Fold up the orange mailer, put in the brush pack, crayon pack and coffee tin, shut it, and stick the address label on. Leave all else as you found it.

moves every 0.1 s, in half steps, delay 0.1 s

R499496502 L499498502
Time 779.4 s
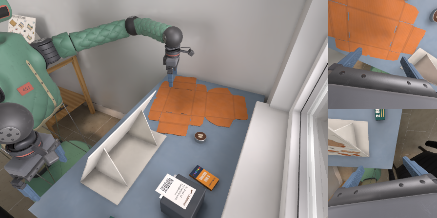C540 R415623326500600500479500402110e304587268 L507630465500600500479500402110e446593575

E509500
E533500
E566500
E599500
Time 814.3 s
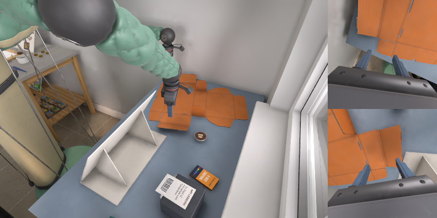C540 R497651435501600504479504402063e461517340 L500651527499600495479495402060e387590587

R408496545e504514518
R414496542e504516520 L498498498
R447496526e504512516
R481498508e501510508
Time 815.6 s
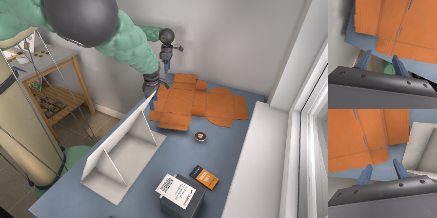C540 R482651442501600505479505402060e461518342 L500652527499600495479495402060e387591586

R492532499502502496500 L498532498498500500500
R488568501501502492500e495554523 L498568498
R486584502501502490500e489572523 L496582498498500502500
R488576501501502490500e475588507 L498574498
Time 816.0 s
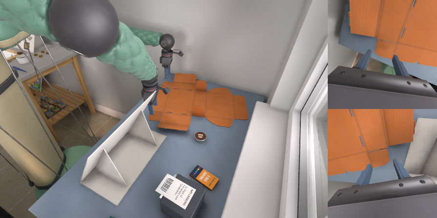C540 R481666443506600505478507403060e460527344 L500666527498600493479493402060e386593583

R490556499501500494500e476572501 L498552498
R496528496 L498524496
R498516498 L498514498
R498516502 L498514498
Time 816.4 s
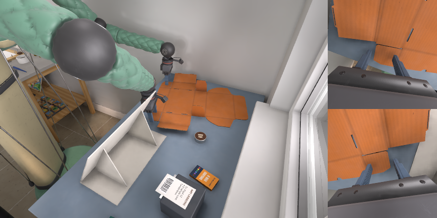C540 R480672442508600506478507403060e457537344 L500673527498600493479493402060e386595580

R499510506 L497508492
R499502510 L495502489
R500502514 L494500485
R502500514 L494498483
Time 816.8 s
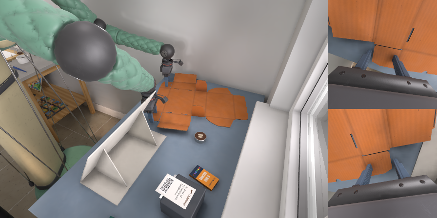C540 R480674445508600505478506403061e457538346 L499674525498600494479494402060e386596579

R501494508 L497492488
R500486504 L497484492498502500500
R500478504 L497478492
R499474506e506488503 L495474491
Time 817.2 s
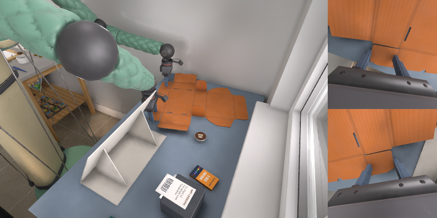C540 R481672445508600505478506403061e457537346 L499672525498600494479494402061e386596580

R499472508e507488507 L495472489
R501470510e507488505 L496472486
R501472512 L496474484
R502474514 L496474482
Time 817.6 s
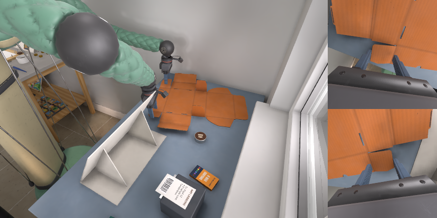C540 R481666446508600505479506403061e459534346 L499667523498600494479494402061e386595581

R502476516500500500500 L496476480500500500500
R502480518 L494480479
R502482520504500500500 L493482477496500500500
R505484524512500497500 L493486473490500501500
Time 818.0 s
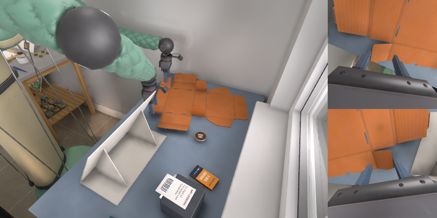C540 R481662449507600503479505402061e460531347 L498662520499600495479495402061e387595581

R505488528521502494500 L492490469478500504500
R506492532531502492500e483520474 L492492463469502508500
R509494539537500492500 L489494455465502508500
R510492549539500492500 L488496449463502508500
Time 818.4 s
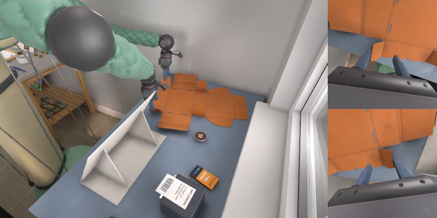C540 R482657454511597519479521405062e457531342 L497656516495598479480479404061e386595580

R510506555537500492500 L488508445465502508500
R511520559533500492500 L485520441467502508500
R514518555524500495500e492540515 L483536438474500505500
R512512549e502526532 L483552436
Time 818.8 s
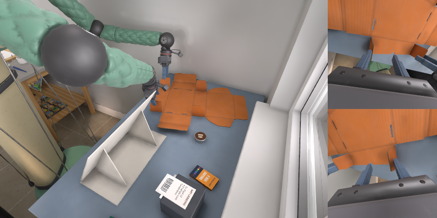C540 R485658465515591538480540411060e455539342 L495653506492592463481462410057e384599576

R495496491498500500500e500498498 L501498510502500500500 B500500500
hold
hold
hold
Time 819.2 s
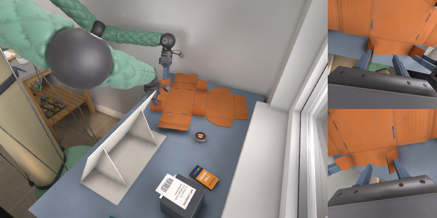C540 R485659464514592537480539410060e454539340 L496654507491593464481463409060e384598578

hold
L498496498500500500497
L500498498500500500500
L502498502
